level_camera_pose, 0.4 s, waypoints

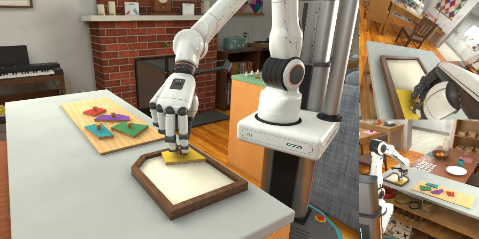R 3 322 690, -1 100 -5, -33 -5 -94, 5, tips 22 51 176, 34 76 178, 9 79 178, -14 61 80, -31 59 73. Camera 369, 0 34 94, 100 1 0
R501581423499600495467495406005t500500500i500500500m500500500r500500500l500500500

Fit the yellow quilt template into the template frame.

R501581422499600496467495406003t499500500i501500500m500499500l501499500
